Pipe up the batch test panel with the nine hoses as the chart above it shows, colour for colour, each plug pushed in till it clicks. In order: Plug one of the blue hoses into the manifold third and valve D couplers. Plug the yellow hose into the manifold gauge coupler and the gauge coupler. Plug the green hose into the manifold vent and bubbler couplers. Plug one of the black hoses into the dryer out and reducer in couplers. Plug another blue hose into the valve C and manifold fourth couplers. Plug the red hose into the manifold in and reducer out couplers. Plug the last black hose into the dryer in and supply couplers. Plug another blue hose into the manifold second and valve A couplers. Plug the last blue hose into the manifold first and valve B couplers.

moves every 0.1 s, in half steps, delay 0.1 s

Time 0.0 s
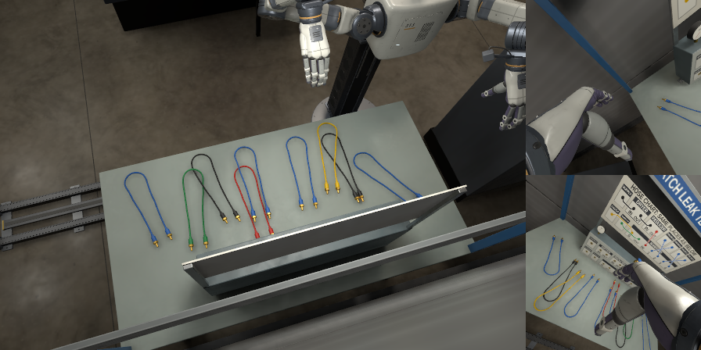C567 R545721432500600500529500404096t515488623i521606624m504606625r487607622l472604602e514732506 L680733405500600500471500596096t515512623i521394624m504394625r487393622l472396602e731719478

hold
B500498500
B500492500
B500483500
B500474500
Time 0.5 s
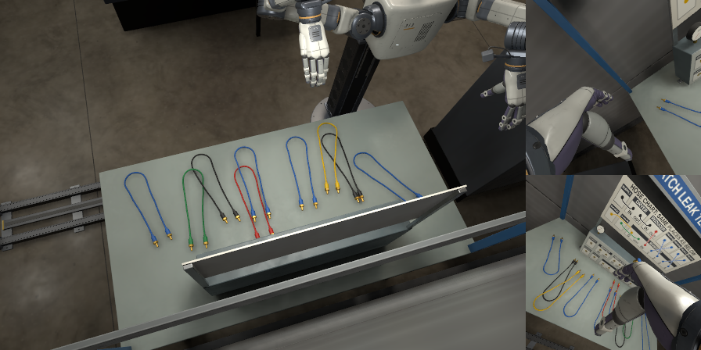C567 R544720432499600500529500404096t515488623i521606624m504606625r487607622l472604602e513732506 L679733405499600500471500596096t515512623i521394624m504394625r487393622l472396602e730719478

B500466499
B500459499
B500452499
B500446500
